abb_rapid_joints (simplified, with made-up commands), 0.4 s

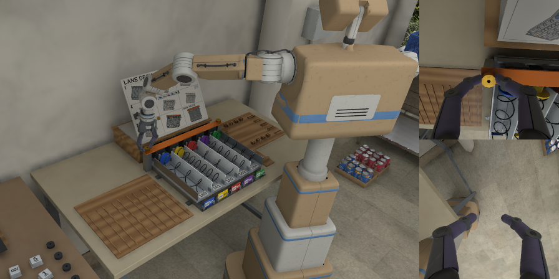R joints 48 11 38 47 -85 -111 140, 462 -404 184, 0 0 -100, 1 -100 0, 45, tips 0 -31 145, 0 31 146. L joints 77 72 -128 56 -42 22 -150, 255 676 116, 0 1 -100, 57 -82 -1, 19, tips 0 17 145, 0 -18 145. Torso joints 719. Base. Camera -1148 823 1105, 80 -24 -55, -23 -97 9
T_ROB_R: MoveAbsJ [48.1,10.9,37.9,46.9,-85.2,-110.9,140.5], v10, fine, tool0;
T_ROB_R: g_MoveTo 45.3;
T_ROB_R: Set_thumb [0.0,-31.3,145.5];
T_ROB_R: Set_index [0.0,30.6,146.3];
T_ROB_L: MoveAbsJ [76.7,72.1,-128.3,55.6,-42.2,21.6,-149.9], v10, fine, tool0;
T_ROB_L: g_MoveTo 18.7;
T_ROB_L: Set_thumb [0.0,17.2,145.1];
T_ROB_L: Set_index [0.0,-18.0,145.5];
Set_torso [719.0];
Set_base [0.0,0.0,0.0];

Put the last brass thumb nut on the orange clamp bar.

T_ROB_R: MoveAbsJ [48.1,10.9,37.8,46.9,-85.2,-110.9,140.5], v10, fine, tool0;
T_ROB_R: Set_thumb [0.0,-31.1,145.4];
T_ROB_R: Set_index [0.0,30.5,146.3];
T_ROB_L: MoveAbsJ [73.1,72.7,-121.2,54.8,-45.9,20.1,-126.7], v80, fine, tool0;
T_ROB_L: g_MoveTo 25.5;
T_ROB_L: Set_thumb [0.0,21.6,145.1];
T_ROB_L: Set_index [0.0,-22.7,146.1];
Set_base [-0.1,-0.1,0.0];
